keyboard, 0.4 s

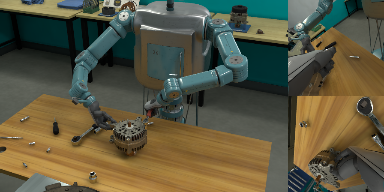R -144 828 1254, 87 -1 -49, 1 100 0, 7, tips 18 38 122, 22 67 126, 4 53 121. L 42 856 1319, 12 99 11, 94 -8 -34, 0, tips 54 -100 78, 23 -43 57, 5 -40 54. Base. Camera 958, -1 48 87, 100 1 0

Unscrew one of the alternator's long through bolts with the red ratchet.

R> x6 L> d61 r1 s62 i1 e42 j1
